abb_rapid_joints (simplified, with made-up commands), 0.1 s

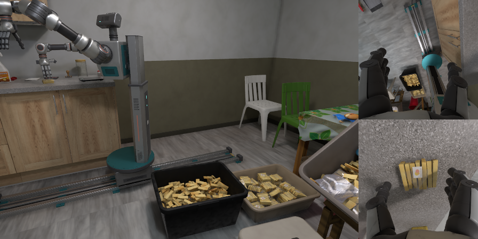R joints 98 7 -105 35 -73 89 76, 721 -98 977, 0 0 -100, -64 76 0, 122, tips 0 -71 145, 23 69 146, 0 69 146, -23 69 146. L joints 140 39 -121 86 126 -97 129, 591 339 1214, 0 0 -100, 0 -100 0, 126, tips 0 76 145, 23 -74 147, 0 -74 147, -23 -74 147. Torso joints 646. Base. Camera -562 1682 1205, 6 -94 -33, -100 -6 0
T_ROB_R: MoveAbsJ [98.2,7.0,-105.4,34.7,-73.5,88.7,76.3], v10, fine, tool0;
T_ROB_R: g_MoveTo 121.7;
T_ROB_R: Set_thumb [0.0,-70.5,145.1];
T_ROB_R: Set_index [23.0,68.8,146.4];
T_ROB_R: Set_middle [0.0,68.8,146.4];
T_ROB_R: Set_ring [-23.0,68.8,146.4];
T_ROB_L: MoveAbsJ [139.8,38.7,-120.8,85.7,126.4,-97.1,128.9], v10, fine, tool0;
T_ROB_L: g_MoveTo 126.1;
T_ROB_L: Set_thumb [0.0,75.7,144.9];
T_ROB_L: Set_index [23.0,-74.0,146.6];
T_ROB_L: Set_middle [0.0,-74.0,146.6];
T_ROB_L: Set_ring [-23.0,-74.0,146.5];
Set_torso [645.8];
Set_base [0.0,0.0,0.0];

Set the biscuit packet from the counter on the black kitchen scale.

T_ROB_R: MoveAbsJ [97.7,7.1,-105.5,35.3,-73.7,88.0,76.7], v30, fine, tool0;
T_ROB_R: g_MoveTo 114.5;
T_ROB_R: Set_thumb [0.0,-64.5,145.1];
T_ROB_R: Set_index [23.0,63.8,146.4];
T_ROB_R: Set_middle [0.0,63.8,146.4];
T_ROB_R: Set_ring [-23.0,63.8,146.4];
T_ROB_L: MoveAbsJ [139.8,38.6,-120.8,85.7,126.4,-97.1,128.8], v10, fine, tool0;
Set_base [0.1,0.0,0.0];
